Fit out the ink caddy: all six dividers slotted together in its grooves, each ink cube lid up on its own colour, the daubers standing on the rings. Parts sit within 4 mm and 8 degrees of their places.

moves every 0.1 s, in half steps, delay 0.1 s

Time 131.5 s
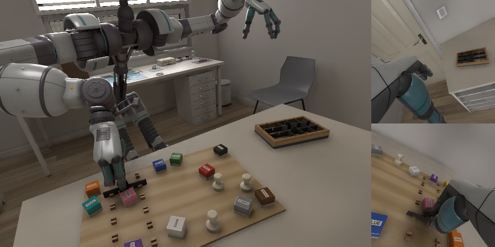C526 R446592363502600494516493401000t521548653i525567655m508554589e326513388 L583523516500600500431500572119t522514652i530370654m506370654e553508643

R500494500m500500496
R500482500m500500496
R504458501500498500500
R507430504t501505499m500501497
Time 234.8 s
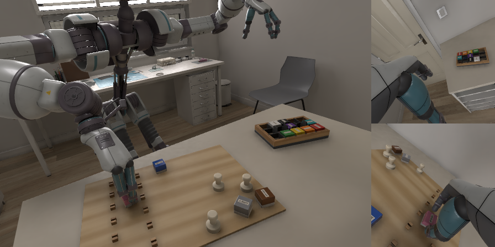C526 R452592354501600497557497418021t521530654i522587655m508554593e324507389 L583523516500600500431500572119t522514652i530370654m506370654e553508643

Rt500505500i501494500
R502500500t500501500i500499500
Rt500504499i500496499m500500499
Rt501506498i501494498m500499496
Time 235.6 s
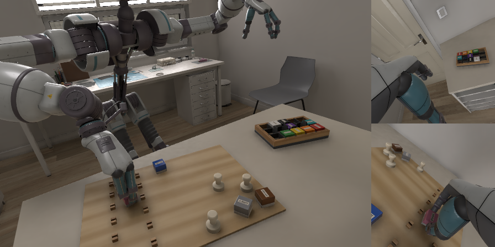C526 R452593354501600497557497418015t521533653i523583655m508554589e325507389 L583523516500600500431500572119t522514652i530370654m506370654e553508643

R502458500m500500496
R507432504500502500500
R529424515500504500500t501507498m500500497e517478489
R562438532502506500500e555464473
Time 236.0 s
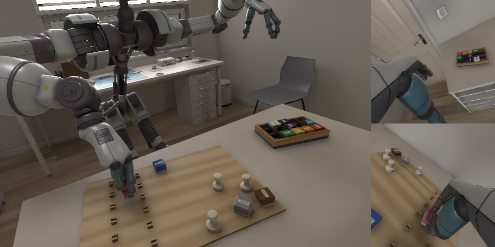C526 R453585354502600497556497417015t521533654i523583655m509554584e323506390 L583523516500600500431500572119t522514652i530370654m506370654e553508643

R592466547502508500500m500501498e594460456
R605486554500508502500e613464452
R606496557500510502500e623470454
R602500556500510500500e628476461
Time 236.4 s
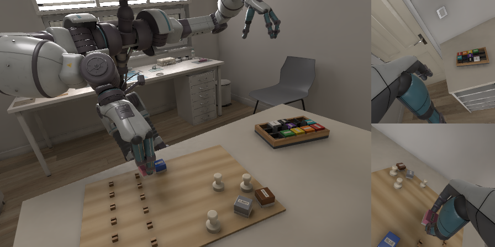C526 R468576362502600498552497415015t521533653i523583655m509555581e339499383 L583522516500600500431500572119t522514652i530370654m506370654e553508643

R602500556500510500500e628476467 Le500500502
R602502556500508500500e633482475
R604500556500508500500e633484483 Le500506498
R607496555498508500500e634484489
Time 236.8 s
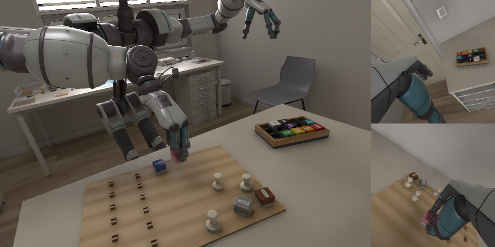C526 R489577374501600498546498411015t522533653i523583655m509555581e365495376 L582523516500600500431500572119t522514652i530370654m506370654e553508643

R602504556500510500500e634490497 Le500506500
R605496554500510500500e633490503
R602502556500510500500e631498509
R605496554498508498500e629494519
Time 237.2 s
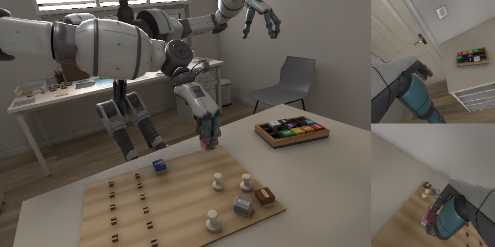C526 R510577385500600498540498408015t522533653i523583655m509555581e392492375 L583523516500600500431500572119t522514652i530370654m506370654e553508643

R602504556498508500500e624498524
R605498554498508500500e626498532
R604498556500510500500e623502538
R604498556500510500500e619506543
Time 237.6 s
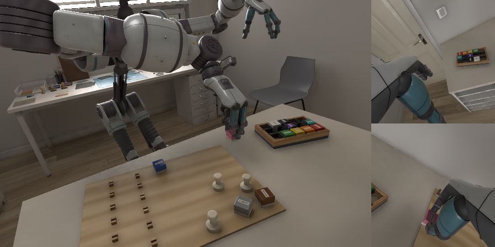C526 R534577398500600497534497406015t522533653i523583655m509555581e424492382 L583522516500600500431500572119t522514652i530370654m506370654e553508643

R602502556500510500500e611512545
R603500554498508498500e609512553 Le500500502
R603498554498508498500e608512559
R604496556498508498500e604512564
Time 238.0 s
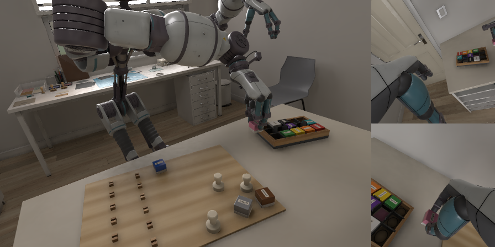C526 R552577408500600498528498404015t522533653i523583655m509555581e441494389 L583523516500600500431500572119t522514652i530370654m506370654e554509642

R596508554498508500500e600520567
R591514549498508500500e587520567
R568518534498506498500
R534528520
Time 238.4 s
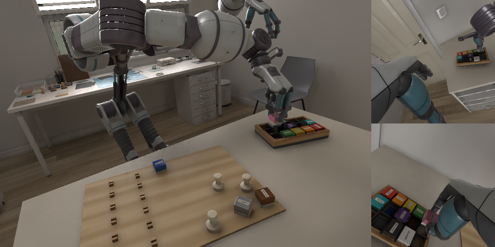C526 R572577418500600497522497402015t522533653i523583655m509555581e462497403 L583522516500600500431500572119t522514652i530370654m506370654e553508643

R509524504498502498500
hold
R498504498
hold
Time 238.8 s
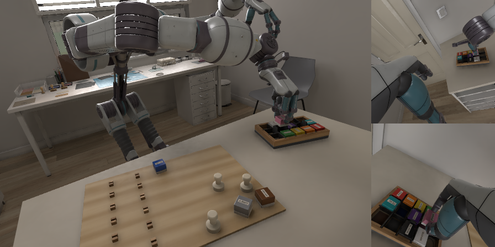C526 R577582421500600497520497402015t522533653i523583655m509555581e467500407 L583522516500600500431500572119t522514652i530370654m506370654e553508643

hold
hold
R500502500
R498506500498502502500
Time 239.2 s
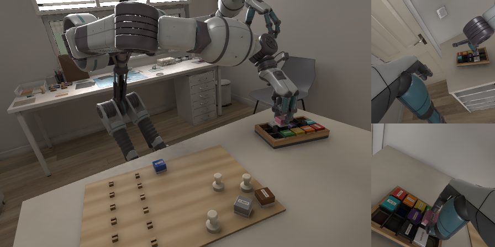C526 R577582421501600497520497402015t522533653i523583655m509555581e466500406 L583523516500600500431500572119t522514652i530370654m506370654e553508643

R498508500
R500510502
R500510500
R500512500
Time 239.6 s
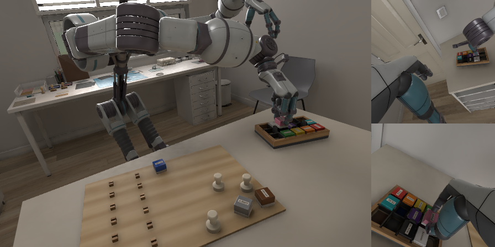C526 R576584421500600496519496402015t522533653i523583655m509555581e467502407 L583523516500600500431500572119t522514652i530370654m506370654e553508643

R500510498
R500510500
R500510500
R500510500
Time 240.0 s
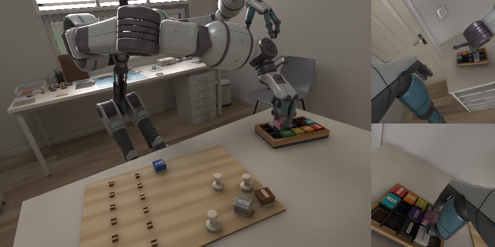C526 R576586421500600496519496402015t522533653i523583655m509555581e467503407 L583523516500600500431500572119t522514652i530370654m506370654e553508643

R500510500
R500508500
R500506500
R500500500
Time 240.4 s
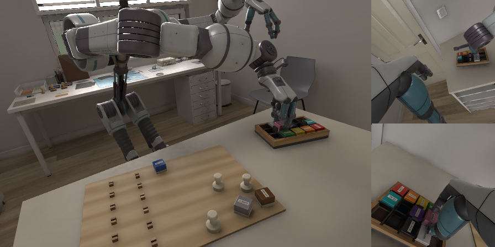C526 R576587421500600496519496402015t522533653i523583655m509555581e467504407 L583523516500600500431500572119t522514652i530370654m506370654e553508643

hold
hold
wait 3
R500502500t501504500i500495499
Rt500501500i500498500
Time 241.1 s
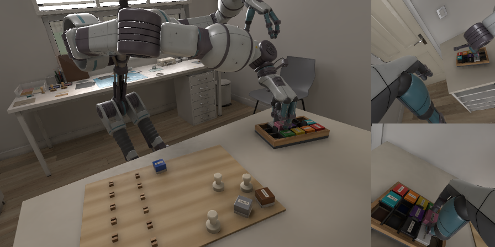C526 R576587421500600496519496402015t522533653i523583655m509555581e467504407 L583523516500600500431500572119t522514652i530370654m506370654e553508643

Rt500499500i500501500
hold
Rt500499500i500501500
R500500500t500498500
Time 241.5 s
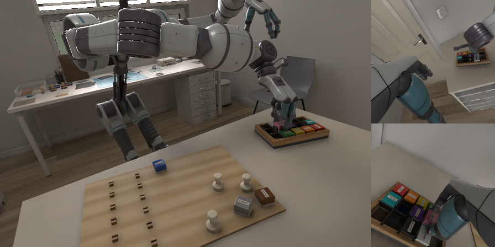C526 R576587421500600496519496402017t522532653i523585655m509555581e467504407 L583523516500600500431500572119t522514652i530370654m506370654e553508643

R500490500t500495500i500503500
R497476495t500498500i500500499m500500501
R484456480t500501500m500499504
R468446460t500503500i500498500m500500507
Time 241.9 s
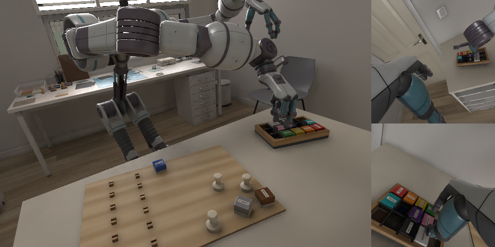C526 R576585420500600496519496402021t521529653i523586655m509555582e467503407 L583523516500600500431500572119t522514652i530370654m506370654e553508643

R447456435m500500507e439468451
R431478417502498500500m500500506e425476442
R424492409i500499500e415480440
R424496409502498500500m500500503e412486443
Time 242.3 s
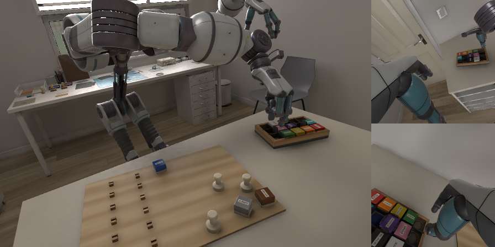C526 R565577407500600496520496402017t522532653i523585655m509554590e455497398 L583523516500600500431500572119t522514652i530370654m506370654e553508643

R424496409e409492447
R426496410500498500500e407496450
R424498411m500500501e406498454
R424498409502498500500e408494461 Le502502498
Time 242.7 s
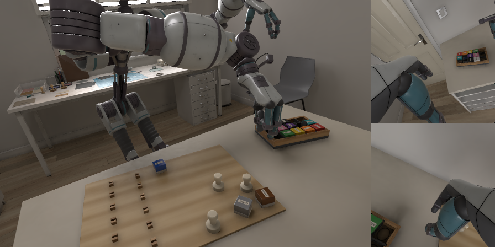C526 R550576389501600496521496402017t522532653i523585655m509554592e437495387 L583523516500600500431500572119t522514652i530370654m506370654e553508643

R424498409e407498465
R426492408500498500500e410492472
R424500411500498500500e410502474 Le500502498
R424496409500498500500e407498477
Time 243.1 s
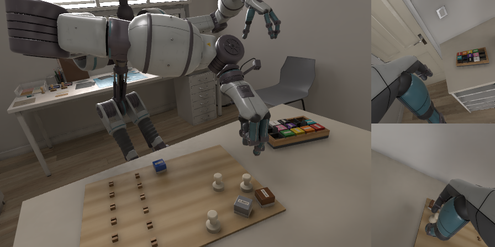C526 R533575367501600496523496403017t522532653i523585655m509554593e414494378 L583522516500600500431500572119t522514652i530370654m506370654e553506643

R422502411e412506480
R426490408500498500500e415500485
R424498411e419506488
R426498412500498500500e420506492 Le500498500
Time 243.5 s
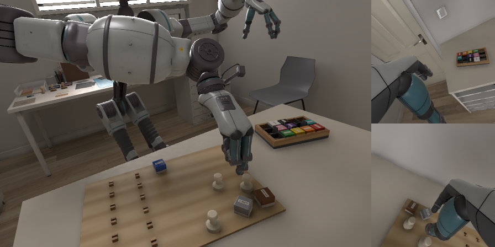C526 R517575349500600497524497403017t521532653i523585655m509554593e396495375 L583523516500600500431500572119t522514652i530370654m506370654e553509643

R431494415500498498500e423502495
R437496424e435500498
R451504446
R471500465
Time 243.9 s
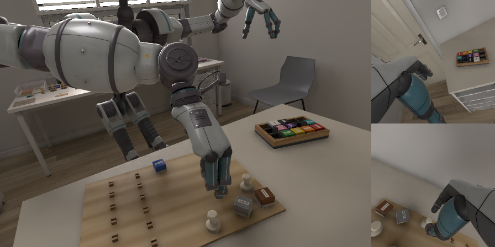C526 R505575335501600497525497403017t521532653i523585655m509554593e386495374 L582523516500600500431500572119t522514652i530370654m506370654e553508643

R489498483
hold
hold
hold
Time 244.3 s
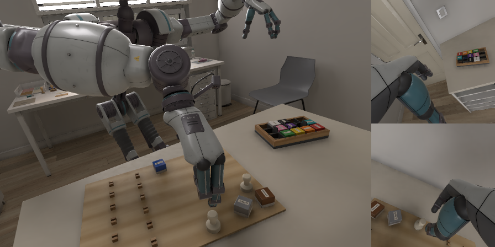C526 R503574332501600497525497403017t521532653i523585655m509554593e382496374 L583523516500600500431500572119t522514652i530370654m506370654e553508643

hold
R500508498
R503520497
R508538494
R510550492
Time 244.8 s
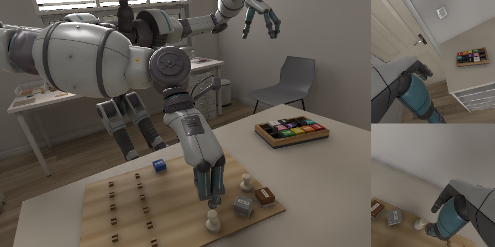C526 R503576332501600497525497403017t521532653i523585655m509554593e383497374 L583522516500600500431500572119t522514652i530370654m506370654e553508643

R506554491e519518498
R503550497500498500500t500502500i500497500
R500538498t500505500i501493500
R500526500
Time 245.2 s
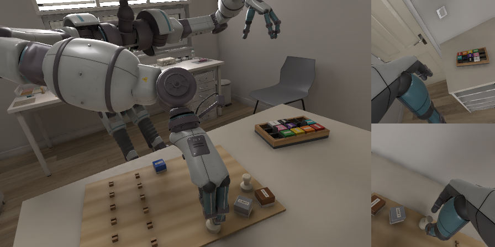C526 R505587331500600498526498403015t522533653i523583655m509554593e386502374 L583523516500600500431500572119t522514652i530370654m506370654e553508643

R500512500t500504500i501493500
Rt500504500i501494500
Rt500504500i500496500
Rt500502499i500496498m500500499
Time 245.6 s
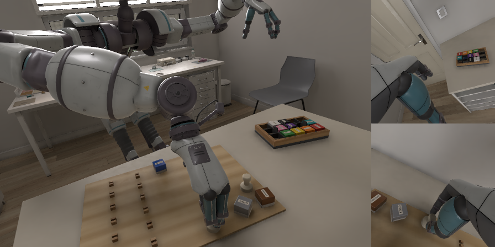C526 R505590330501600497526497403008t522537653i524576656m509554593e386503374 L583522516500600500431500572119t522514652i530370654m506370654e553508643

Rt500505498i500493497m500500496
hold
Rt501507499i501494499m500500496
R500494500m500500496
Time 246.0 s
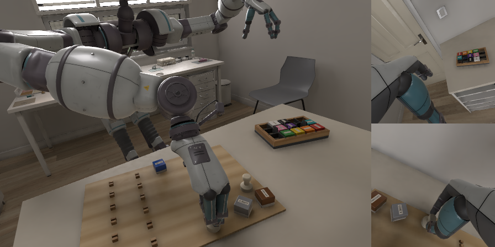C526 R505590330501600497526497403007t521537653i524575655m509554589e386503374 L583523516500600500431500572119t522514652i530370654m506370654e553508643

R500480500m500500496
R502456502
R505430507t500506498m500500496e493468503
R520424529500502500500e509458504
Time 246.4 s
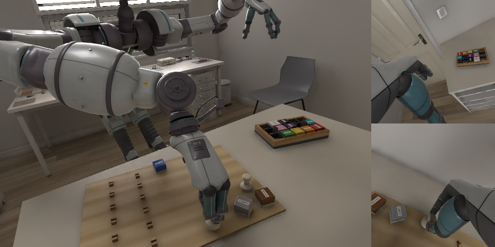C526 R505586331501600497526497403007t522538653i524575655m509554585e385502374 L583523516500600500431500572119t522514652i530370654m506370654e553508643

R544438559e532464505
R563468586m500501498e556480504
R571488596500502502500e570490506
R570502598e572492508
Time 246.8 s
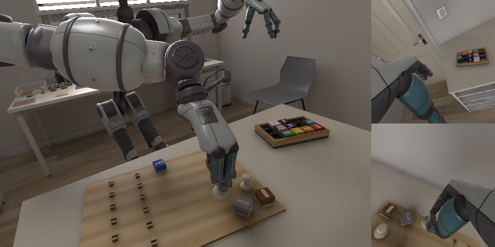C526 R512573341501600497525497403007t521538653i524575655m509555582e390495375 L582522516500600500431500572119t522514652i530370654m506370654e553507643

R571498596500502500500e575490511
R570496598e581492514
R568502599e582496516
R570500598502502500500e587494522
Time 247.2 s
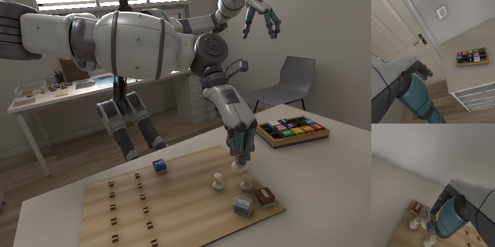C526 R526573361501600497524497403007t521538653i524575655m509556581e406493377 L583523516500600500431500572119t522514652i530370654m506370654e553508643

R571500596e587498524 Le500498502
R571500596500502500500e588498528
R568504597e591502533
R571494596500502500500e590498537 Le500498502
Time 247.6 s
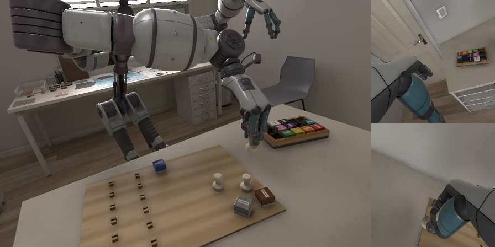C526 R540574380501600497522497403007t521538653i524575655m509556581e423493381 L583523516500600500431500572119t522514652i530370654m506370654e553508643

R568498597e589500541
R566506599e590506545
R571496596498502500500e588504548 Le500500502
R567504593e587508552
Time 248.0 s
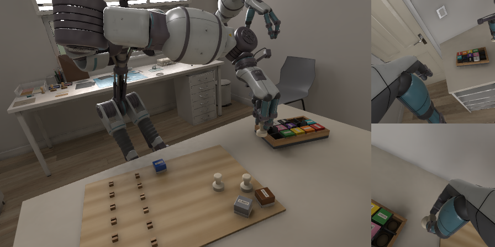C526 R554573400500600497521497402007t521538653i524575655m509556581e441493389 L583523516500600500431500572119t522514652i530370654m506370654e553508643

R560516587500502500500e579516551
R549516564e557514539
R525524536e536516524
R508522512
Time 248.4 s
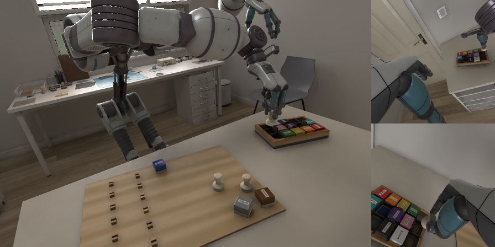C526 R567576418500600497520497402007t521538653i524575655m509556581e458496400 L583523516500600500431500572119t522514652i530370654m506370654e553508643

hold
hold
R500500500
hold
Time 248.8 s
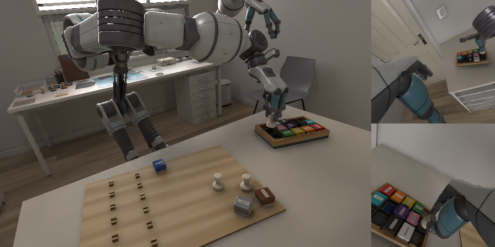C526 R567578419501600497520497402007t521538653i524575655m509556581e459497400 L582522516500600500431500572119t522514652i530370654m506370654e553508643

hold
hold
R500502498
R501504496
